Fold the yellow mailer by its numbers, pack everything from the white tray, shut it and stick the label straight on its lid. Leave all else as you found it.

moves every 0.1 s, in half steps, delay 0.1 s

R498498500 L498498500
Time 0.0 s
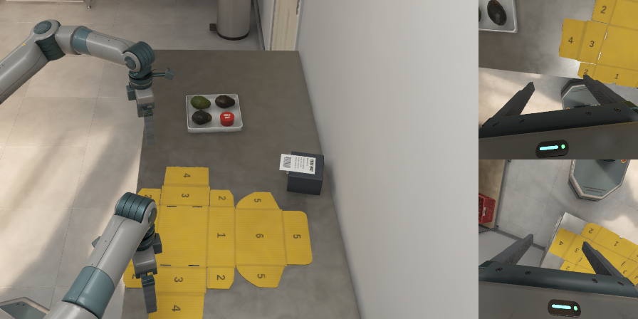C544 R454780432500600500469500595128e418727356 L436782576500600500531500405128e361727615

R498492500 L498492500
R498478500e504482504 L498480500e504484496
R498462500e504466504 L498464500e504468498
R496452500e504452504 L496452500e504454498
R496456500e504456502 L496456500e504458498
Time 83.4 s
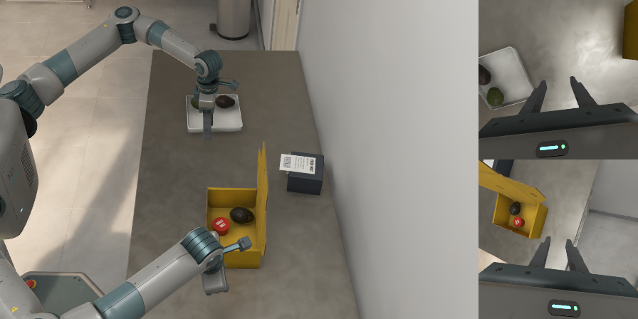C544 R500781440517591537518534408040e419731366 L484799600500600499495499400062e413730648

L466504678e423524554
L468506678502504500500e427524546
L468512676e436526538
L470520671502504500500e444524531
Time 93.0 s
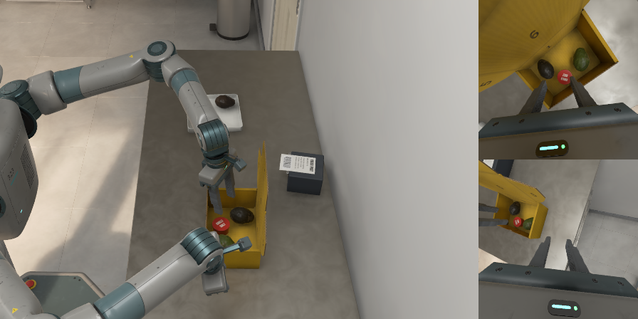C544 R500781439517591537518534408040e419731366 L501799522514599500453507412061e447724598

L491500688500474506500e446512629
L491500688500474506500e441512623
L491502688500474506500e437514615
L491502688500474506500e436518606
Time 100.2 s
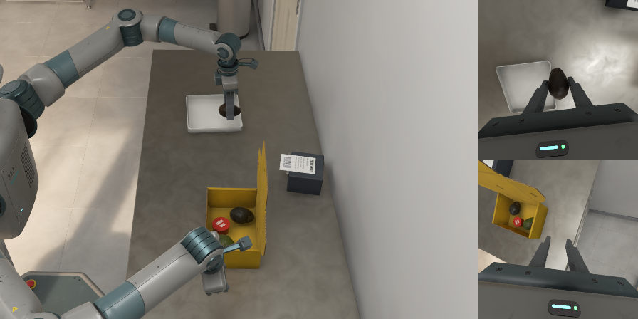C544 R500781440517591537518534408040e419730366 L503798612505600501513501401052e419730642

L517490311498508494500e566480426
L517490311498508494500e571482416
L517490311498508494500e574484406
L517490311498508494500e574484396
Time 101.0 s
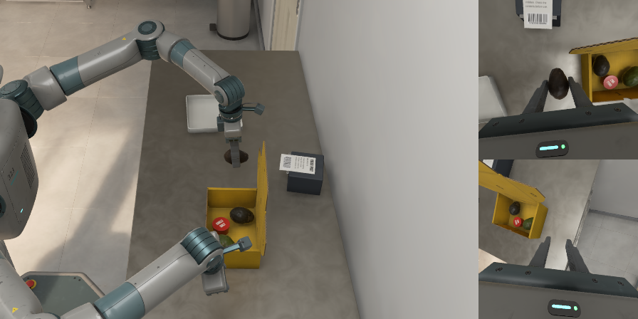C544 R500781439517591537518534408040e419731366 L509795552511599501504501400052e441724612

L515488313498504494500e557492353
L515490313e551500345
L515496317e544506338
L514530333e537526346
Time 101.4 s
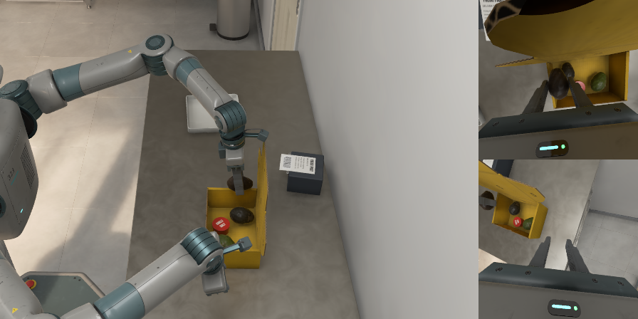C544 R500781439517591537518534408040e419730366 L512794522513599501502501400052e449723588

L510568358e530546368
L507608406
L503630452
L501620486
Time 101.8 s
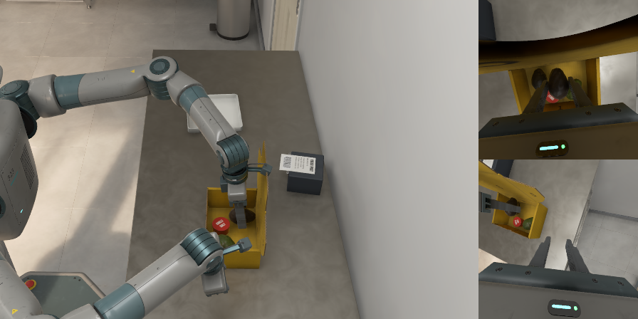C544 R500781439517591537518534408040e419730366 L513805503513599501502501400052e453728572

L498596498
L498556502
L496528502
hold
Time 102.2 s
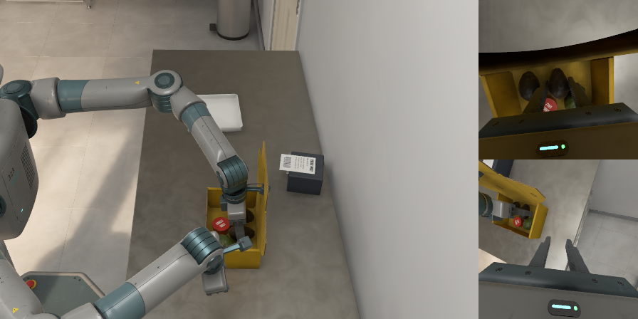C544 R500781439517591537518534408040e419730366 L514820502514599501502500400052e454738570

hold
hold
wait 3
L500498504
hold
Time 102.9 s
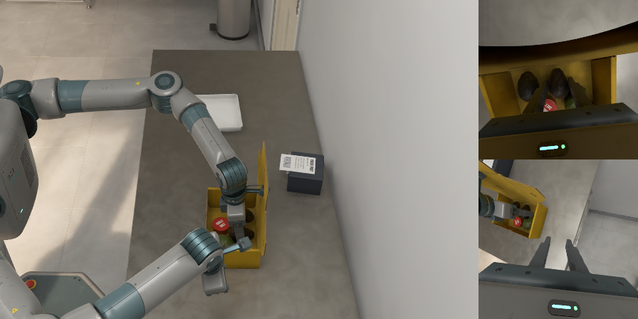C544 R500781439517591537518534408040e419730366 L514821502514599500502500400052e454739571

hold
hold
hold
R509486517516514529496 L498496502500500500509
R520474531533530556500 L498486502
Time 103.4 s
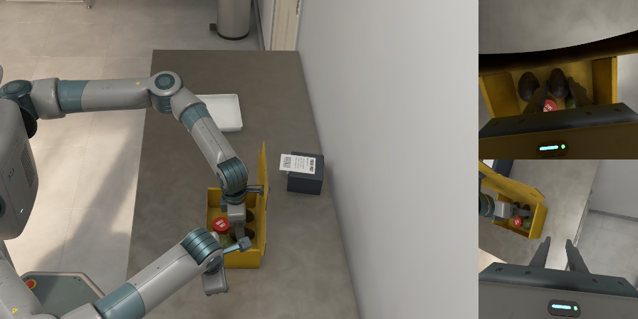C544 R500781439517591537518534408038e420730367 L514821503514599500502500400053e454739571

R531464546547542579500 L498438502e496462492
R537458552553546587500 L498386506500502500500
R539452552555546591500 L492344526500504500500
R539446552557548591500 L481338553498514498500
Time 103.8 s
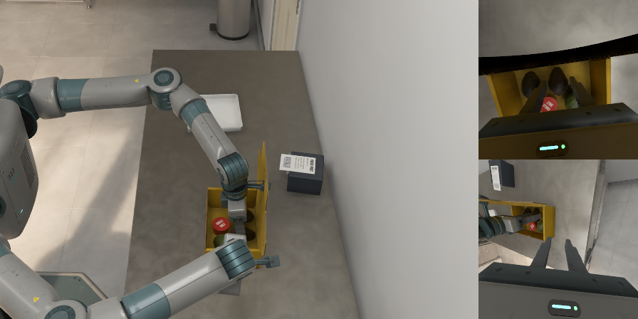C544 R505777445494583555485554417036e430732376 L514814503514599500502500400061e454735571

R543444553557548591500 L470362594496544494500e469434616
R547446551555548591500 L462392628493580490500e456456668
R551444551555548591500 L457414652491606487500
R551446551555548589500 L453424660489618485500
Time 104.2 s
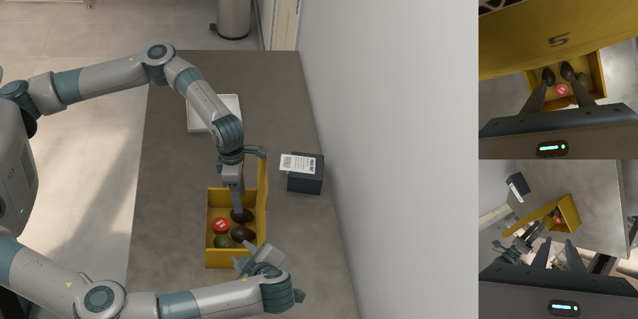C544 R512769452477553581437555445036e442740393 L511791514517599496483499401061e449722587

R549448549553546587500 L453428656487620485500e431550682
R547452547553546585500 L459428648487618487500e437564649
R543456551546538575500 L495434624487610489500
R537462558539532560500 L539438592488602491500
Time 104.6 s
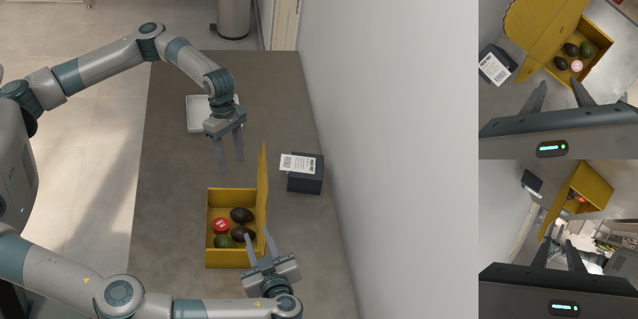C544 R522760461485512598404523483036e445754398 L504778542515596476422497438061e436728622

R530466566529524546500 L574446562488592493500
R520476573518516529500 L590464535490574493500
R509484581 L593484515492558496500
R501486586e513500525 L588502503494544496500
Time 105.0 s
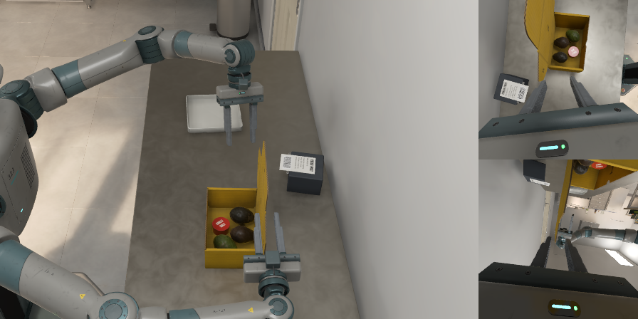C544 R527756470496495600400501496036e444758395 L513770551505594466403497478061e439730617

R495488590 L563534488496528496500
R495490588 L536564474
R494492566 L513564475
hold
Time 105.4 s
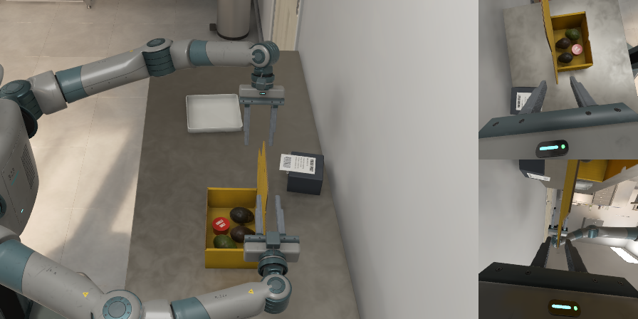C544 R527754486498493600400498498036e446758398 L525775550499593462400498498061e447734602

L500516494
R496498504 L496504496500500500500
hold
hold
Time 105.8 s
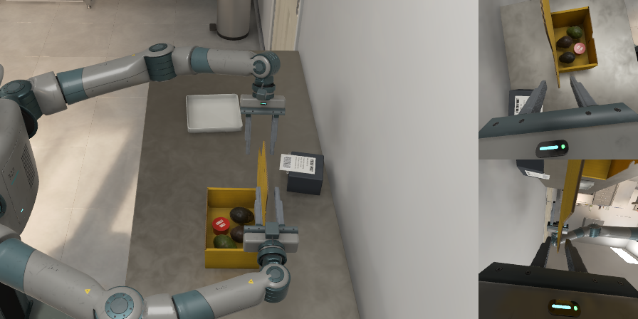C544 R527754489498493600400499498036e446758399 L525779548499593463400499498061e447735602

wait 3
R496496502
L496498498
hold
hold
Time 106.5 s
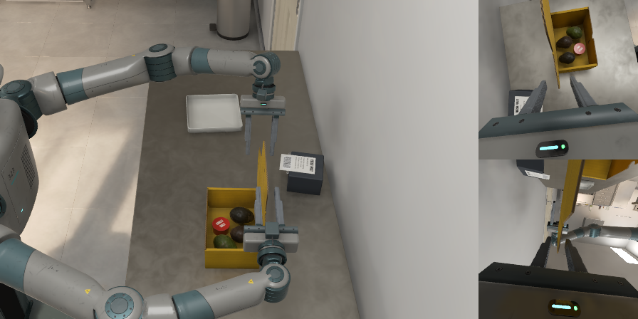C544 R527754489498493600400499498036e446758399 L525779548499593462400498498061e447735602

R496498502
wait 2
R492498500500502498464 L496498500500498500460
R488498499500502496500 L494498500500498500460
R488498499500502492500 L494498500500498498460
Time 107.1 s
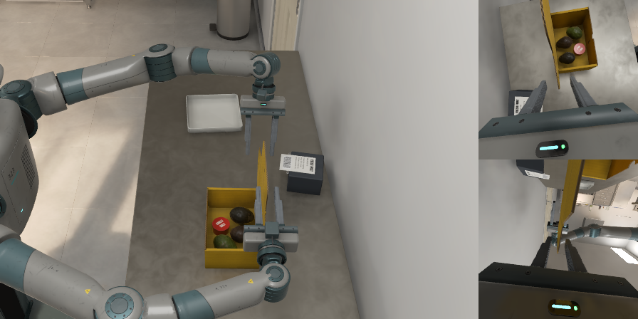C544 R527754489498493600400499498021e446758399 L525779548499593462400498498061e447735602

R486498499501502484500 L494498500500500498469e502496496
R478500499500500460500
R466504500500500428500 L498498502500500500500
R456512499502500398500
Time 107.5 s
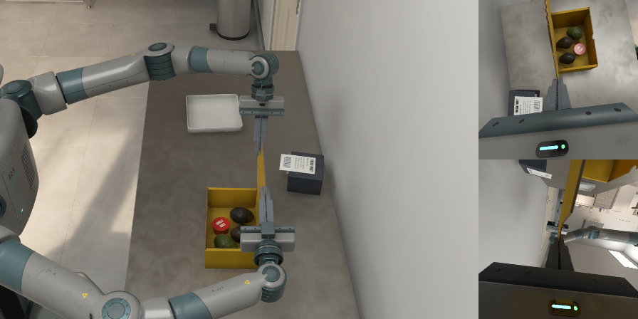C544 R525754489498493600401512499002e444760395 L525779548500593463400499497002e447735603

R450520499501500378500
R450532499502500366500
R456540499502500362500
R464548500502500360500e488548497
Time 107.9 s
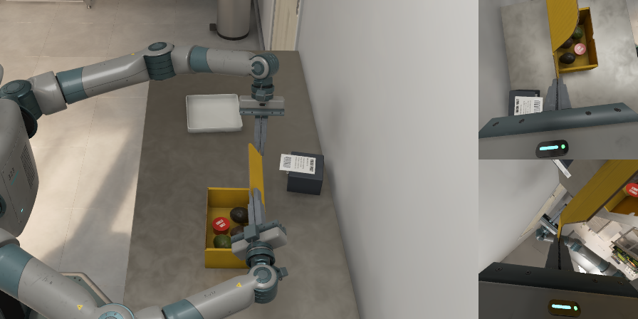C544 R518757489495495600422562499002e441765392 L525779548500593463400499497002e447735603

R474554498502500360500
R486558499502500360500
R496558500502500360500
R508556500502500364500
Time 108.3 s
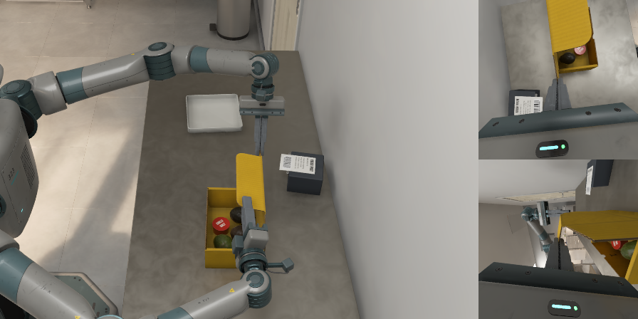C544 R514765489492499600487599500002e439773391 L525779548500593463400499497002e447735603

R514548501501502374500
R512534501501502406500
R506514500499502450500
R494490500499502514500
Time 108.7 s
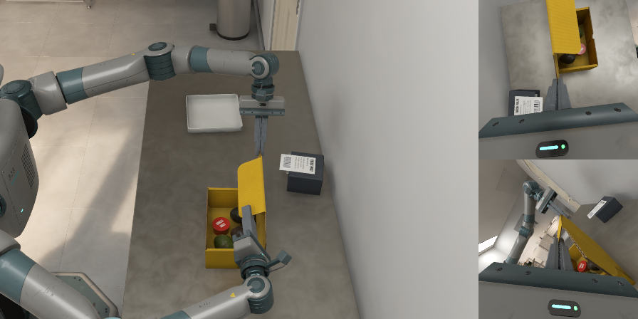C544 R516774489493504600556583501002e440780396 L525779548500593463400499497002e447735603

R484468501498502570500
R482452499498502608500
R486442499497502628500
R494438500496500632500e507448488
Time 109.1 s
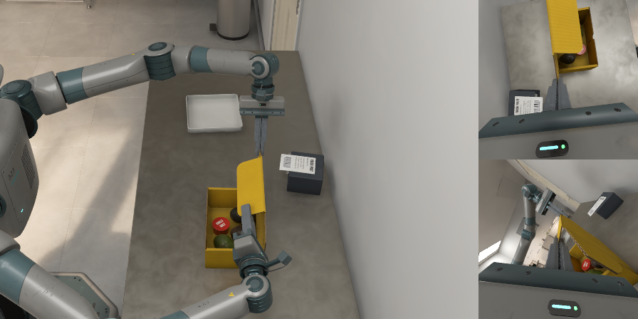C544 R514771489492502600532595500002e439778394 L525779548500593463400499497002e447735603

R502442500497500624500e508450494
R504458500499500590500e506462498
hold
hold
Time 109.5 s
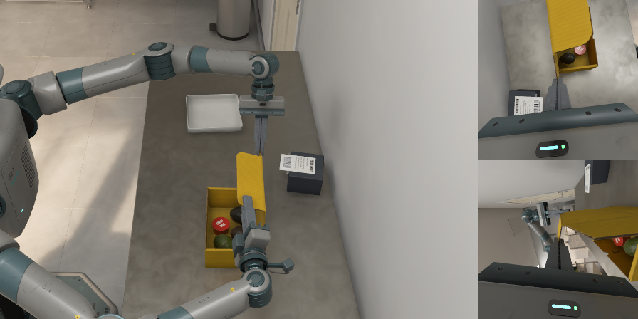C544 R514762489492498600466594500002e440770391 L525779548500593463400499497002e447735603

hold
hold
hold
R498498500500500500532
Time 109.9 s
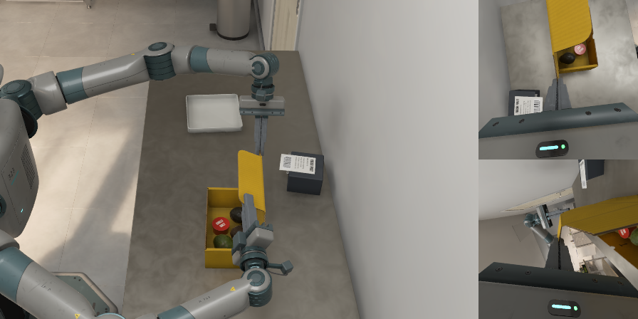C544 R515761489493497600458591500002e440769391 L525779548500593463400499497002e447735603

hold
hold
hold
R496498500
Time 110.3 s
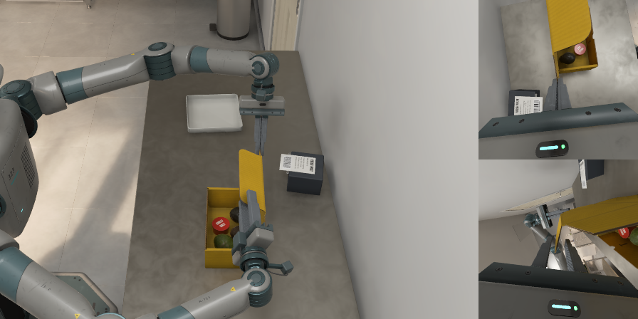C544 R515761489493497600458591500034e440769391 L525779548500593463400499497002e447735603

hold
R497498482
R501498450
R504502426493502488500
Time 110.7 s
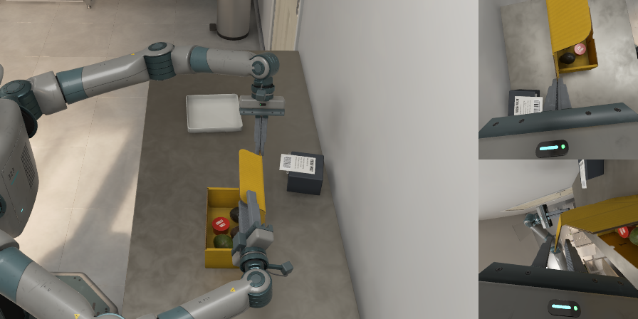C544 R515761486493497600458591500034e439769390 L525779548500593463400499497002e447735603

R507506420482506465500
R508508432469506440500
R509510446457506417500
R512512459446498401500
